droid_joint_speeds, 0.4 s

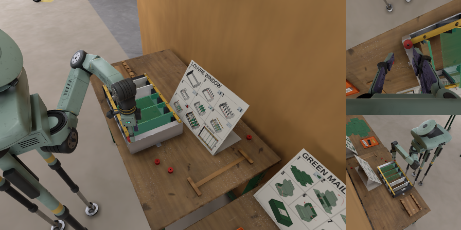R joints -58 112 59 131 53 97 121, 506 -85 156, -1 0 -100, 38 92 0, 46. Torso joints 608. Base. Camera 392 -671 871, 32 61 -72, 88 -47 0

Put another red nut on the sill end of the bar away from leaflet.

[0.51, -0.06, 0.38, -0.24, 0.29, -0.07, -2.24, 0.62, 0.000, 0.000, 0.000, 0.000]
